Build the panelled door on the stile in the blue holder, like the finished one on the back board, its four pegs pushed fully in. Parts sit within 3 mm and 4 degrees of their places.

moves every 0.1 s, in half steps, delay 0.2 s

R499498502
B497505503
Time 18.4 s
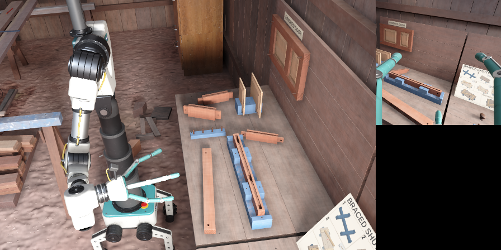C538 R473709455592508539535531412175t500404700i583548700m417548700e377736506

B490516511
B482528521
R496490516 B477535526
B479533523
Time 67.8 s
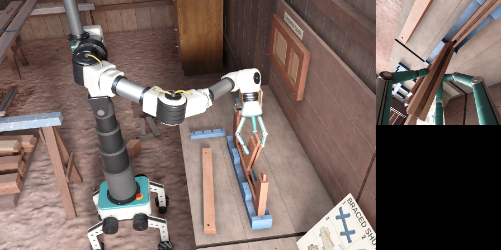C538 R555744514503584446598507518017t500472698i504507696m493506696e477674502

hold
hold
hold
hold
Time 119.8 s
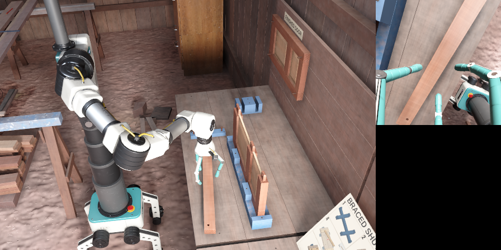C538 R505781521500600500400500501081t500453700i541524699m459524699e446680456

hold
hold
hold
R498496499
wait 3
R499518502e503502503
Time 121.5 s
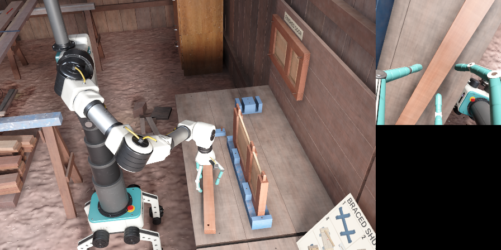C538 R505794521500600500400500501081t500453700i541524699m459524699e447685459

hold
Rt500503500i498498500m502499500
Rt500505500i496497500m504497500
Rt500505500
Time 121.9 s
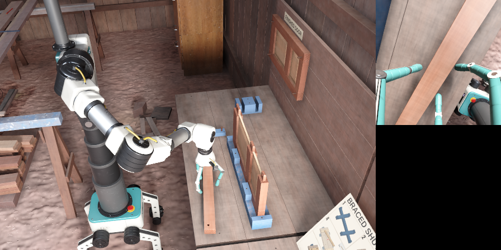C538 R505795521500600500400500501080t500454700i540523699m460524699e447686460

Rt500505500i496498500m504497500
Rt500505500i496498500m504498500
Rt500505500i496498500m505498500
Rt500505500i496498500m505498500
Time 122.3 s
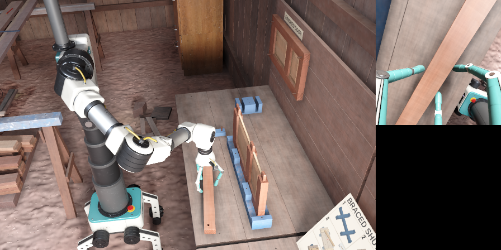C538 R505795521500600500400500501067t500461700i535520699m465520700e447686460

Rt500501500i496498500m504498500
Ri496498500m504497500
Ri500499500m504497500
Ri501500500m504497500
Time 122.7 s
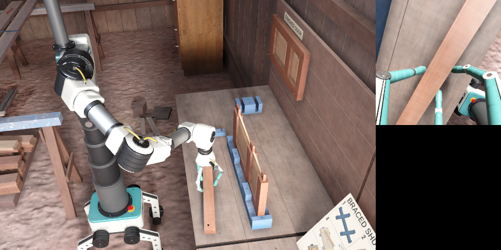C538 R505795521500600500400500501059t500462700i531518700m470518700e447686460

Rm504497500
Rm504496500
Rm505496500
hold
Rm505495499
Ri499499500m502496499
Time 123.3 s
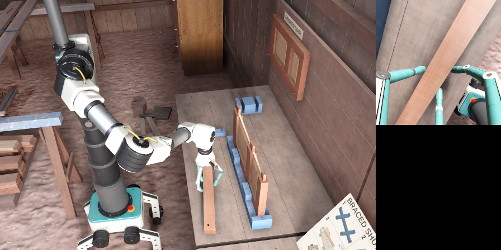C538 R505795521500600500400500501057t500462700i532519699m475517700e447686460

Rt500509498i490494498m509492497
Rt500516496i482489495m517487494
Rt500521495i479487494m522484492
Rt500521495i488488496m516484493
Rt500520496i495488498m508483496
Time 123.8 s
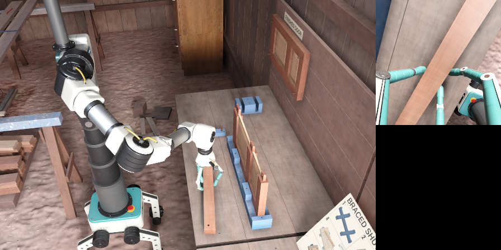C538 R505795521500600500400500501042t500463699i519516697m485516698e447686460

Rt500519496i498487498m505482496
Ri498486498m504481496
Ri499485498m504480496
hold
Ri500486498m502481496
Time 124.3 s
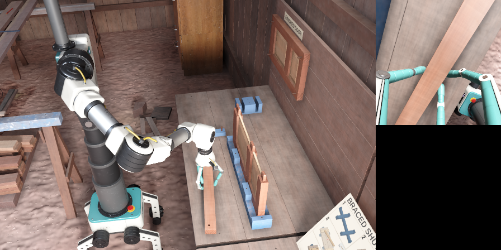C538 R505795521500600500400500501041t500462699i519514697m486514697e447686460

R499482502
R499454502i501487499m501481497
R501424503499498491500
R502400505497498478500t500522495i502487498m499482497
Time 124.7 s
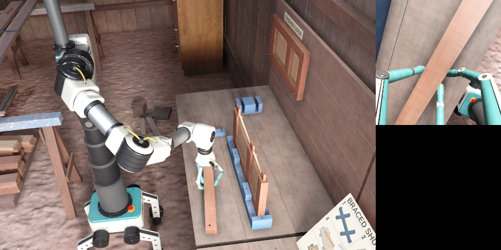C538 R505793521500600500400500501041t500461699i519513697m486513697e447685459

R506388506498496465500
R512384508498496459500
R518388509497496454500
R522392510497496454500e463472468
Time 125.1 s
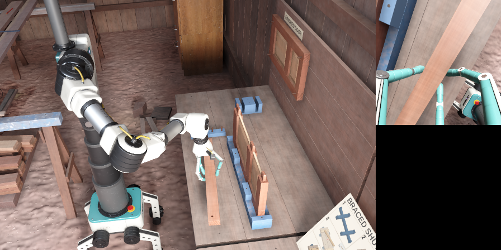C538 R507776521516599499401516499041t500460699i520512697m486512697e442679453

R524400511500496453500
R526404511500496453500
R526410511502496454500
R528412510502496454500
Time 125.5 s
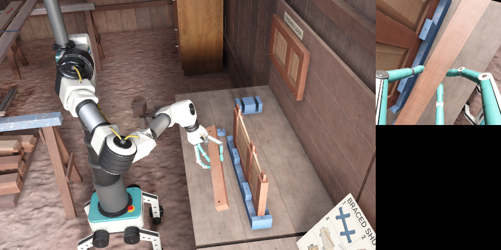C538 R514758523542591499409542497041t500460699i520512697m486512697e436675448

R530418511502496454500
R531420509502496454500
R532424511502496454500
R535426510502496452500
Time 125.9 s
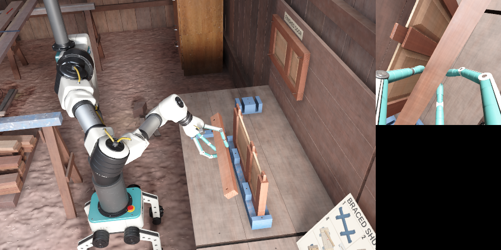C538 R521743524565576501424565495041t500460699i520512697m486512697e431675445

R538430512502496452500
R540434512504496453500
R544436514504496453500
R548440513504494453500
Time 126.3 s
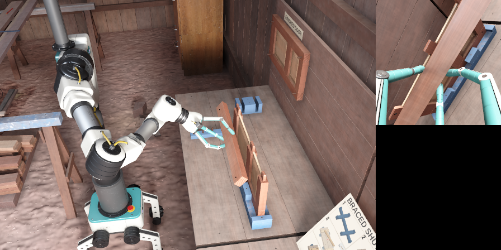C538 R529730526583556504445583495041t500460699i520512697m486512697e429677444

R550448514504494453500
R555458513504494453500e507518509
R557474514506496453500
R557494514506496453500
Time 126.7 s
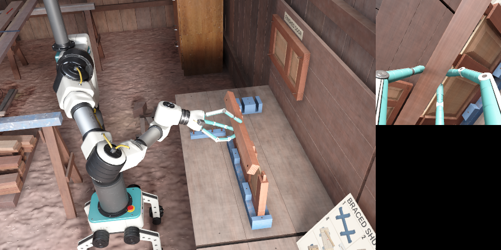C538 R539720528595531508469595497042t500460699i520512697m486512697e429681445

R546522514505496457500
R530548511505496463500
R513550507503496473500
R503532503
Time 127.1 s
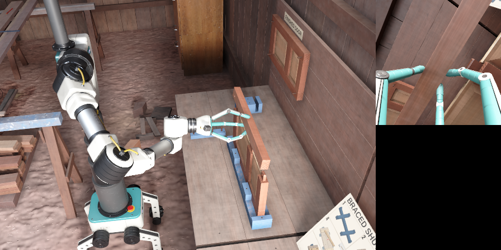C538 R548721530599506510494600500042t500460699i520512697m486512697e433689450

R497510503t500524495i502487499
hold
hold
hold
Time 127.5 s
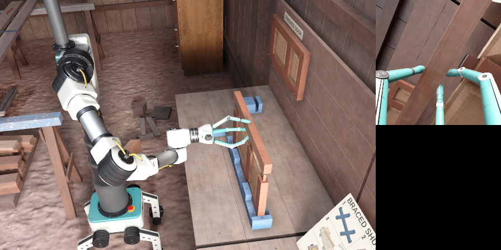C538 R549726530599500511500600501042t500461699i520512697m486513697e434692452

hold
hold
hold
R497492503
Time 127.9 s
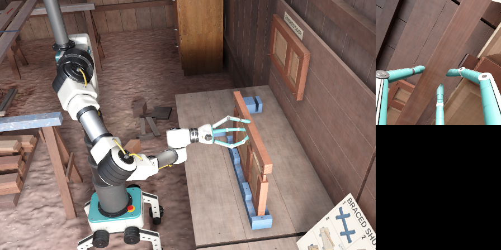C538 R549726530599500511500600500042t500461699i520512697m486513697e434692452

hold
hold
hold
R497496501
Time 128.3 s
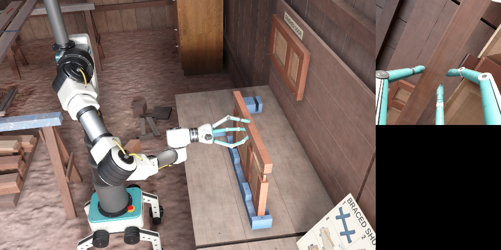C538 R549725531599500511500600500042t500461699i520512697m486513697e434692452

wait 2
R497498503
R497502503
R497504503501502498500
R495506502
R497504503501502498500
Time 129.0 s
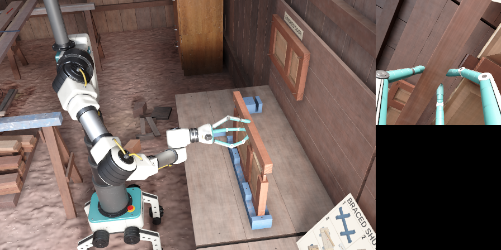C538 R549726530599500511500600500042t500461699i520512697m486513697e434692452

R497504503
R497504503501502498500
R497504503
R497500501500502500500
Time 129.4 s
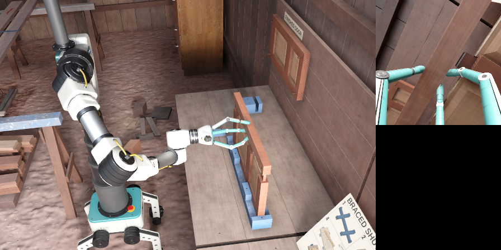C538 R548728531599499510501600501042t500461699i520512697m486513697e434694453

R497498501
hold
hold
hold
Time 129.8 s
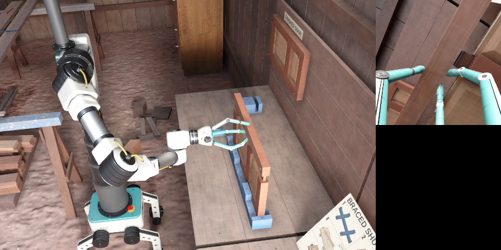C538 R548729530600499509501600501042t500461699i520512697m486513697e434694453

R497498503
R497500503
R497504503
R497506501
R497508503
R497508503
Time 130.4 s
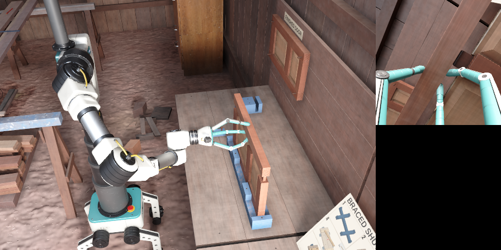C538 R548729530600499509501600501042t500461699i520512697m486513697e434695453

R497510503
R497512501
R497510501
hold
